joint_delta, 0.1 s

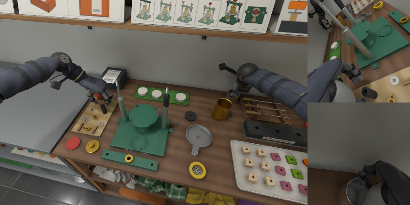R joints 79 33 -92 54 -128 61 -110, 735 -345 43, 0 0 -100, 81 -58 0, 49, tips 15 12 124, 24 77 126, 6 77 125, -10 42 56, -22 41 51. L joints 80 55 -89 73 123 -70 -77, 561 300 83, 0 0 -100, -7 100 0, 35, tips 15 -22 124, 24 -72 126, 7 -72 126, -10 -40 66, -22 -39 59. Torso joints 641. Base. Camera 129 9 573, 68 8 -73, 11 -99 0

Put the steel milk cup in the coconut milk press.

R507508501513503506496485t501516498i499491499m500492498r500500500l501500500 L501501500501500500501499t500500500i500500500m500500500r500500500l500499500 B500500500
